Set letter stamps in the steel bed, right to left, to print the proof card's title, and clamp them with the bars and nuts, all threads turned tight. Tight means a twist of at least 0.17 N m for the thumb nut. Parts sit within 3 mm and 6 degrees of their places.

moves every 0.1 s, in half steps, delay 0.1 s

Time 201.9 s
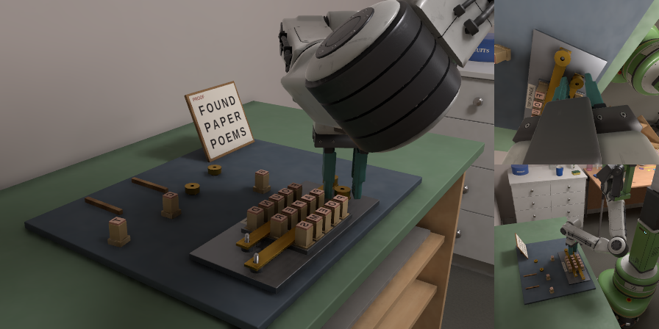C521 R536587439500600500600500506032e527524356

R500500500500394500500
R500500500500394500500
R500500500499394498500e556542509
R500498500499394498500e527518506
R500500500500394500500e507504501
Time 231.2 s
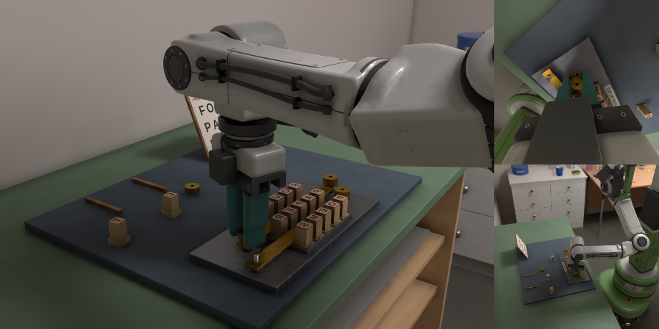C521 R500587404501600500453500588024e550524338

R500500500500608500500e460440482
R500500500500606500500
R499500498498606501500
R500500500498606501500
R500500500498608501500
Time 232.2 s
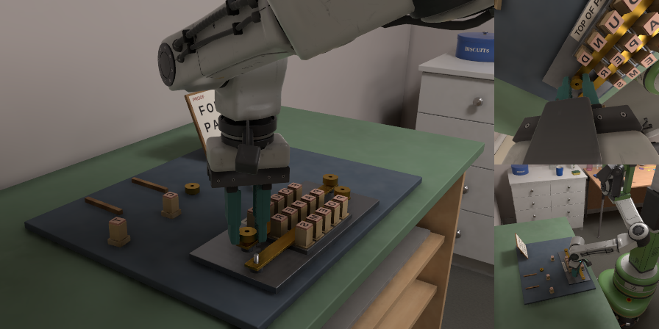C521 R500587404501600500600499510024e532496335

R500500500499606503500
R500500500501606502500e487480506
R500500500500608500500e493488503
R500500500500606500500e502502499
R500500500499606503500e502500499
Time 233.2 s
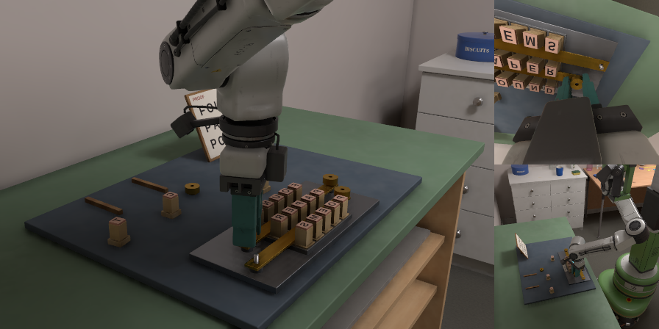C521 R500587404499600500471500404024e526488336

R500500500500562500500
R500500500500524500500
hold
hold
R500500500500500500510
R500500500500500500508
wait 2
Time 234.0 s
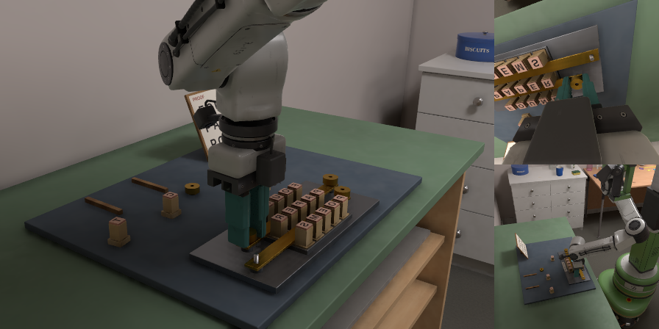C521 R500587404500600500437500422024e526487336

hold
hold
R500498500500492500500
R500498500500456500500
R500500500500416500500
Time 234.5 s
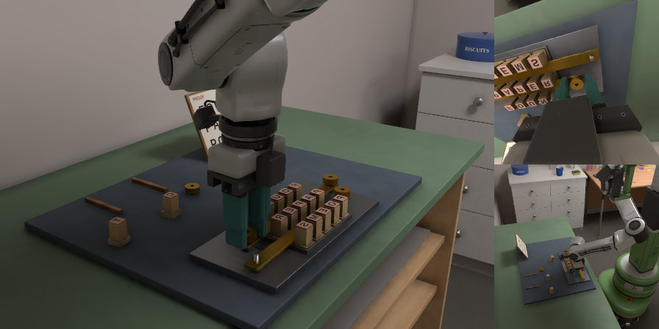C521 R500587404500600500439500421032e526488336

R502500499500398500500
R500500500500394500500
R500500500500394500500
R500500500500392500500
R500500500500392500500
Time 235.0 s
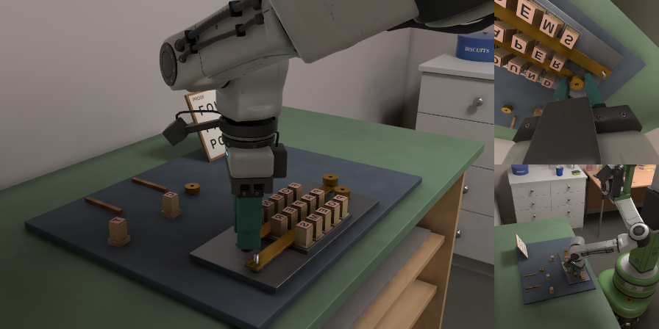C521 R500587404500600500521500402032e533498334

R500500500500394500500
R500500500500394500500
R500500500500394500500
R500500500500394500500
R500498500500394500500
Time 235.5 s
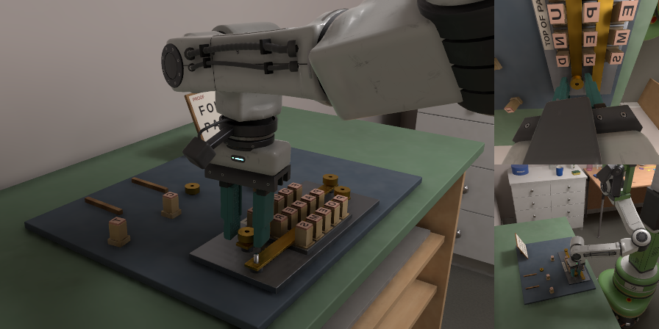C521 R500587404500600500593500464032e542512335

R500498500500392500500
R500500500500392500500
R500500500500394500500
R500500500500394500500
R500500500500394500500
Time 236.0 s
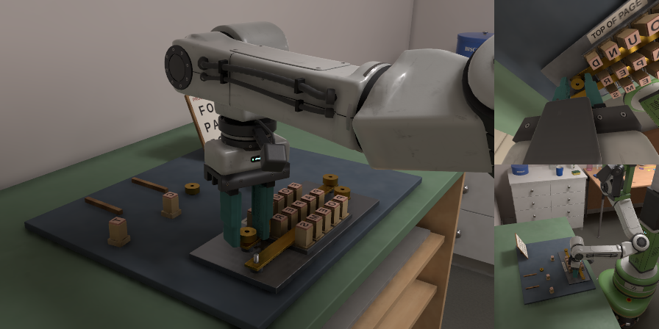C521 R500587404500600499582500557032e552526339

R501500502502394499500
R500500500502394499500e530546535
R500500500500394500500e513522516
R500500500500394500500e505508507
R500500500500394500500e503502503
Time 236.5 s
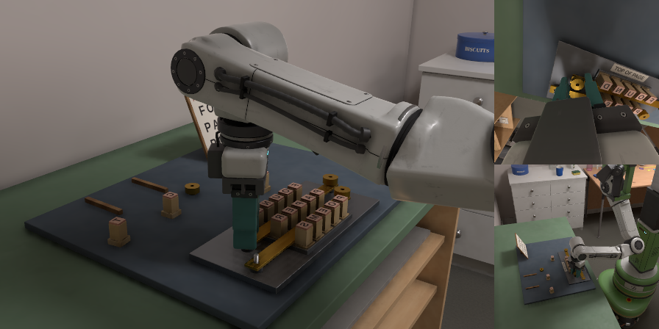C521 R500587404501600500498500600032e560539347

R500498500500392500500e503504503
R500500500500392500500e503504503
R500500500502394499500e506506504
R502500499502394499500e504502500
R502500499502392499500e506506504
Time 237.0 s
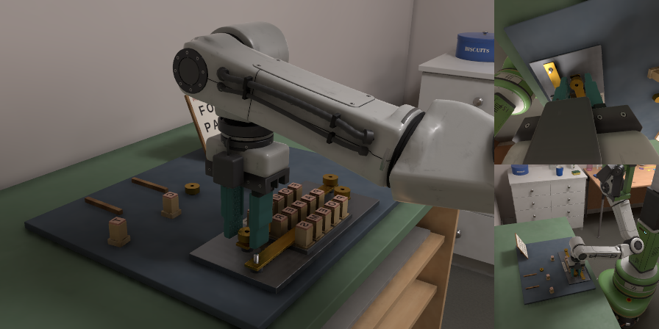C521 R500587404500600500416500554032e561540348

R501498502500400500500e505508507
R499498503500438500500
R500500500500476500500
hold
hold
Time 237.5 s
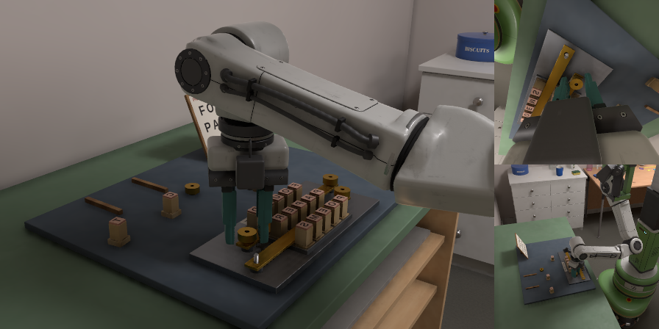C521 R500587404500600501401500489032e563542350

R500498500500502500468
hold
hold
hold
hold
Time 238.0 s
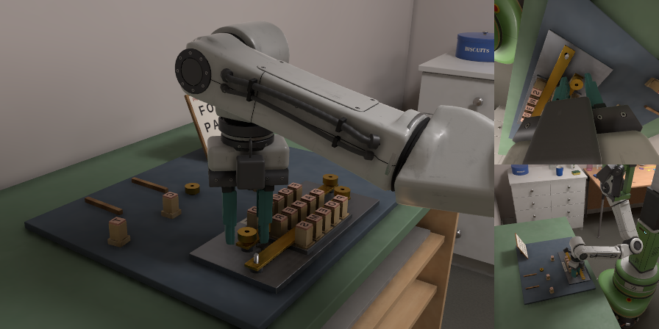C521 R500587404500600501401500489030e563542350

hold
R498500501
hold
R498500501501506502500
R498500501501542502500e483474475
R498500501501582502500
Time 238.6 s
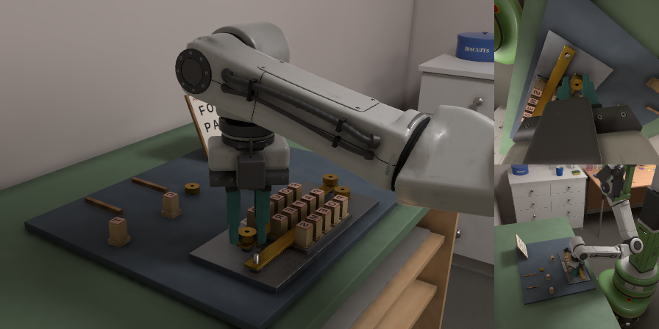C521 R501587404500600501400500491024e563541350

R498500501498602501500
R500500500498604501500
R500500500498604501500e461440465
R500500500500606500500
R500500500500606500500
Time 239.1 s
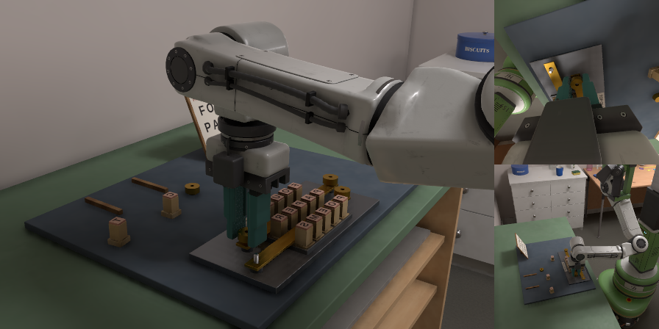C521 R500587404501600500428500569024e553528340

R500500500500604500500
R502500499498604501500e462442482
R502500499499604503500
R502500499500604500500
R502500499498604501500
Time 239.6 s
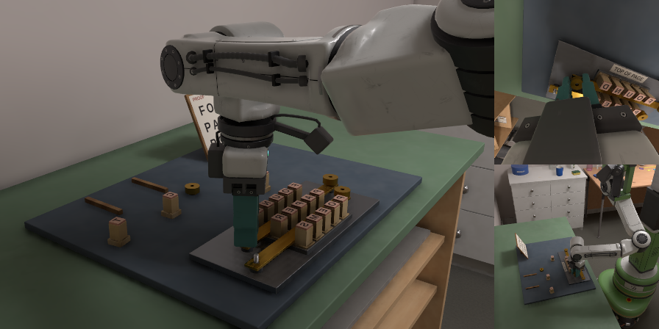C521 R500587404500600500515500599024e543513335

R502500499498604501500
R502500499498606501500e462446499
R501500497497606499500
R501500497498604501500
R501500497498604501500
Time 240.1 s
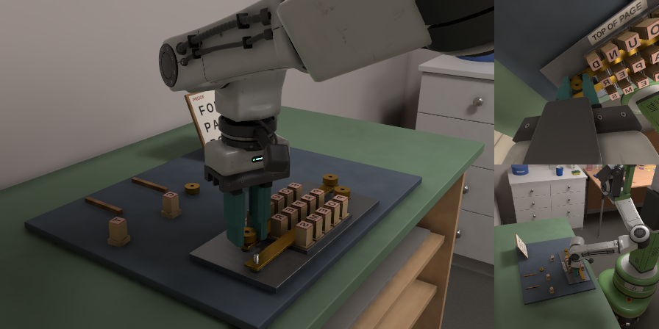C521 R500587404500600500590500544024e534500334

R500500500498604501500
R500498500498604501500
R500498500500606500500
R500498500500606500500e489482505
R500498500500606500500e496494502
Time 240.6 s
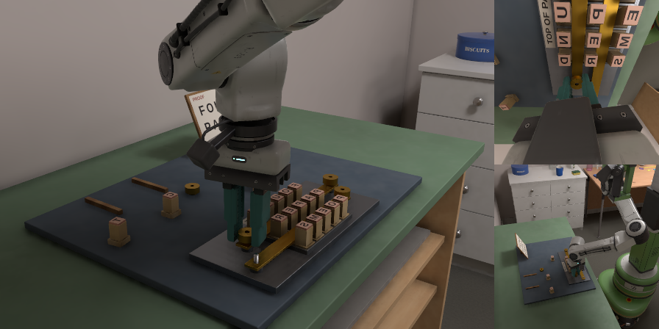C521 R500588404500600499588500452022e526489336

R500498500501606502500e502500499
R500498500501600502500e502498499
R502498499500564500500
R502500499500526500500
hold
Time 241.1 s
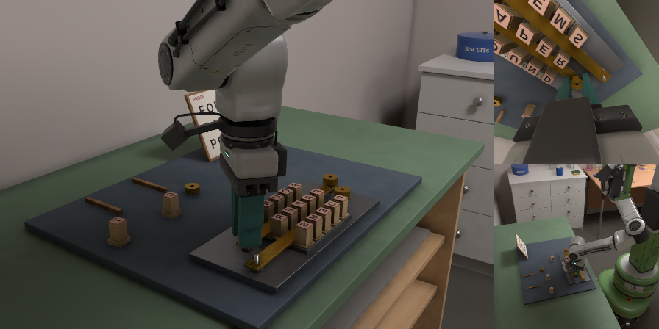C521 R500588404500600500524500403023e526488336

hold
R502500499500542500500e504506498
R502500499498576501500e502504499
R500500500498560501500
hold
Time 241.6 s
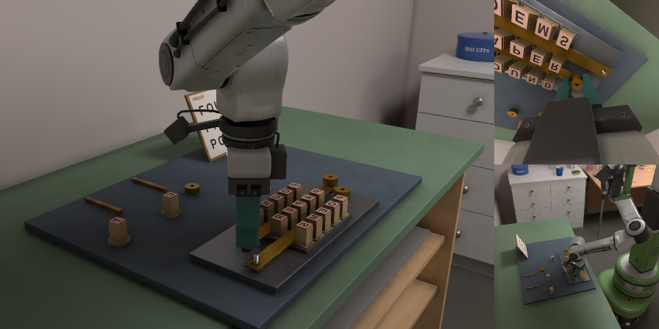C521 R500588404499600500496500400024e526488336

hold
hold
R500500500500540500500e505504496
R500500500500574500500e505504496
R502498499500556500500
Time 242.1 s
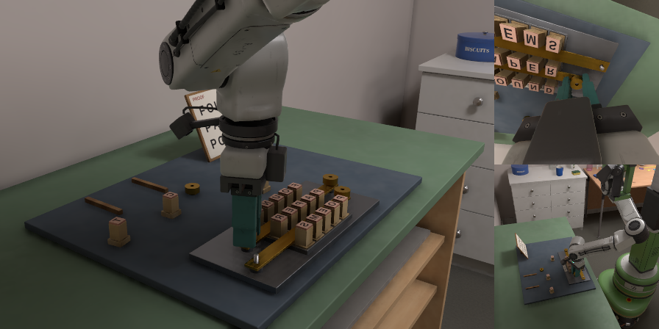C521 R500588404499600500475500403023e526488337

R500498500500522500500
hold
hold
R500498500501542502500e498494501
R500498500501576502500e500496500
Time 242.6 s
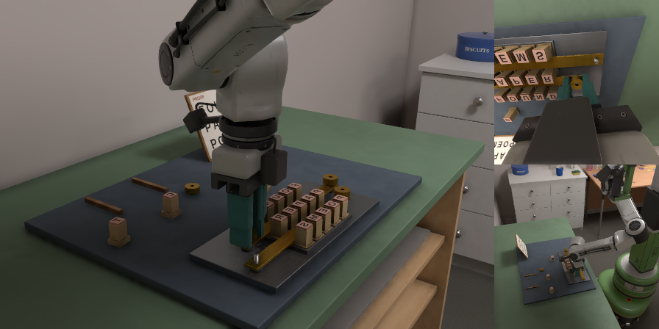C521 R500588404500600500453500412023e526488336

R500500500500560500500
R500500500e502504499
hold
hold
hold
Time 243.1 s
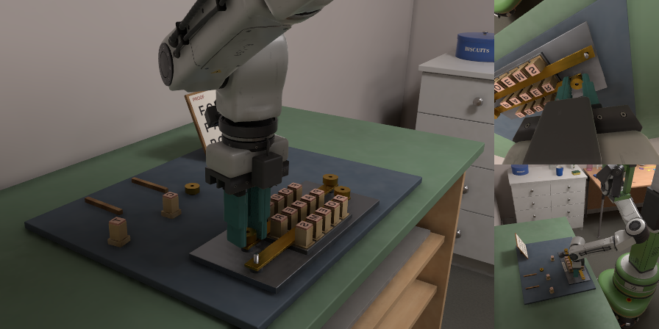C521 R500588404500600501424500435024e526488336

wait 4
R502502499500500500510
R502502499500500500509
hold
hold
hold
R500500500
R500488500
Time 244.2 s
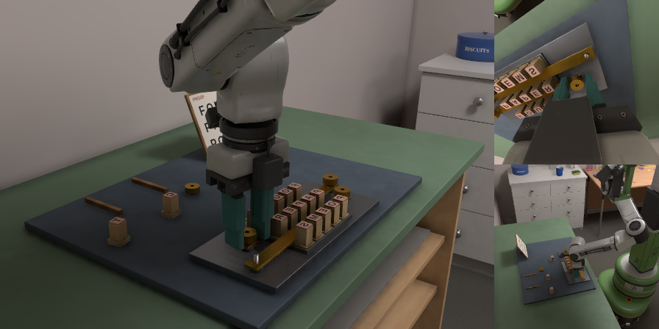C521 R500588404500600501424500435033e526488336

R500470500e508490492
R497452508500486500500e508490492
R490436522500462500500e503496497
R483442536500434500500e493516509
R478464549500410500500e482540525
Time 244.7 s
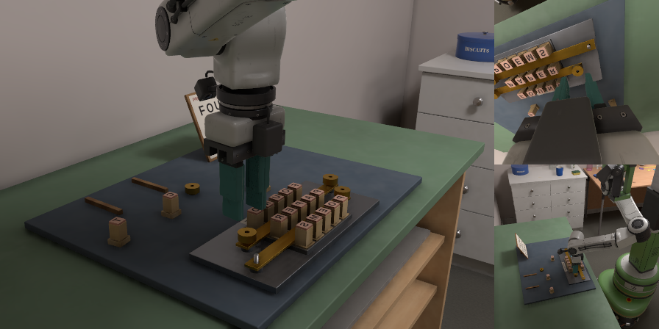C521 R499577407499600501438500422033e527486335

R473488559500394500500e471552539
R472500562500388500500
R472508560500388500500
R472510560502388499500
R472514560502388499500
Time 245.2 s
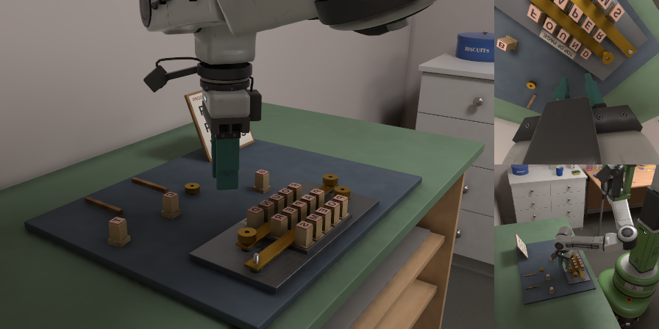C521 R492575422500600500529500404033e521499345

R472514560500386500500
R474516561500386500500
R474516561500388500500e484550564
R473518559500388500500e479534563
R472520560500388500500e481532563
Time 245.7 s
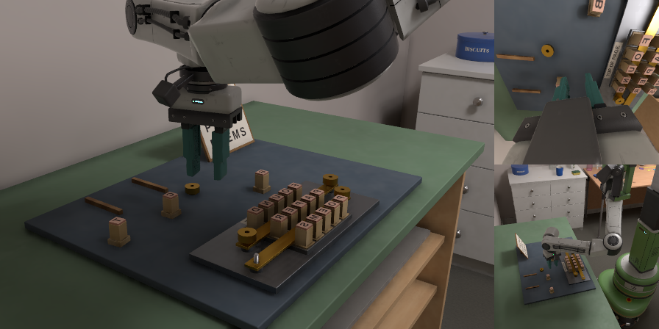C521 R485579439501600499597499477033e516515360

R472522560501390502500e488538564
R473522559501392502500e495542565
R479524548500412500500e500534555
R487526532500442500500
R493520514501468502500
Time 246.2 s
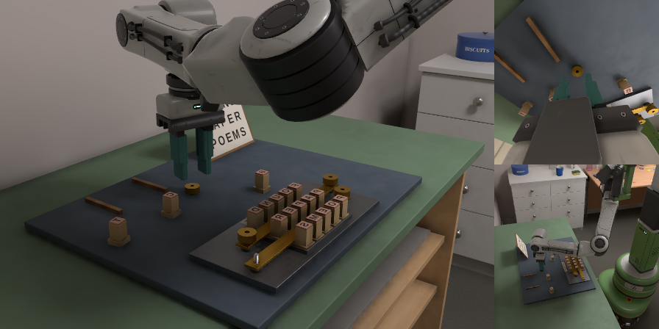C521 R478586453501600499578500562033e513524377

R496508506
hold
R500498500500500500500
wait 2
R503510501
R504522500
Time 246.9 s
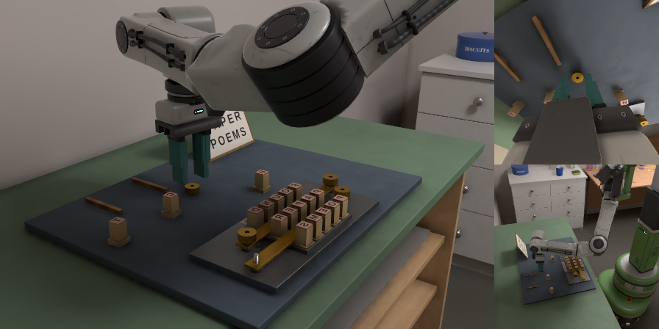C521 R478587454501600499572500569033e514526380

R504528500
R502526499
R500516500
hold
hold
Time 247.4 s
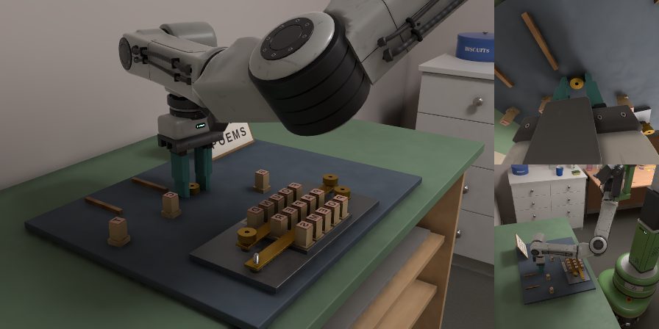C521 R478593454501600499572500569033e515529381

hold
hold
R502500499500500500467
hold
hold
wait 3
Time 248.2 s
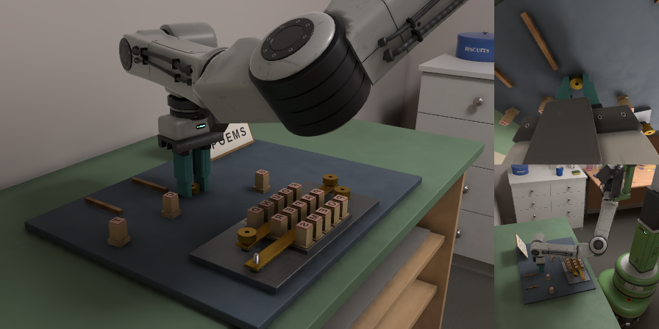C521 R478593454501600499572500569024e515529381

R500496500
R499482498500498500500
R503466492500490500500
R511460471500460500500
R522460449502428499500e533516455
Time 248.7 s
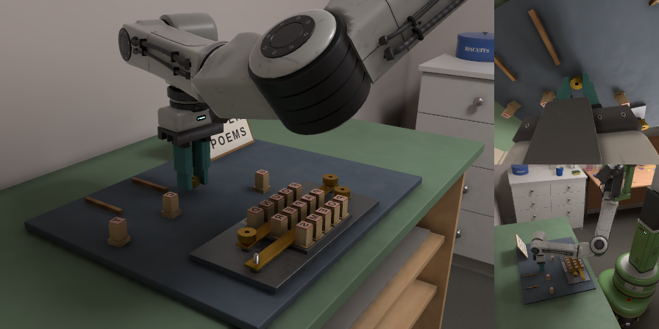C521 R479589453500600499568500574023e515528379

R526468434502408499500
R528478429500398500500
R530486428499394498500e563532455
R531488426499394498500e552508445
R530490424499394498500e544490435
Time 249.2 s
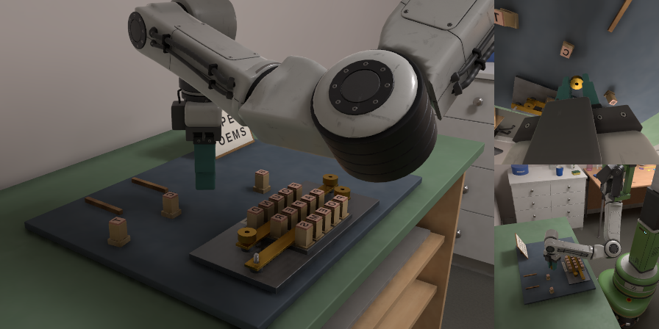C521 R486582435500600500486500599023e529535367

R531492426502394499500e543482433
R531494426502394499500e550488439
R531494426501394497500e555492446
R530494428501394497500e557490449
R529496426499394498500e559488450
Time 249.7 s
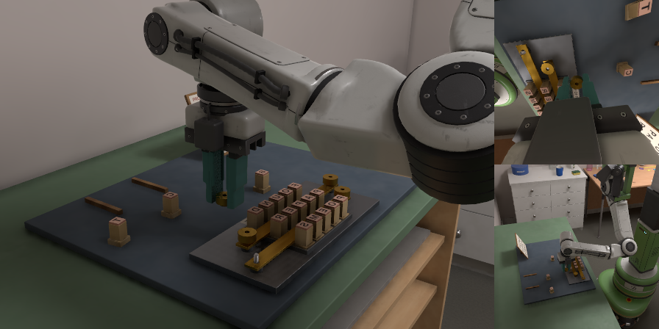C521 R494580415500600501410500544023e543533351

R529498426500394500500e568498460
R529498426500396500500e582518478
R529502431502400499500e586532498
R525508437500410500500e579534507
R517516458499438498500e555526511
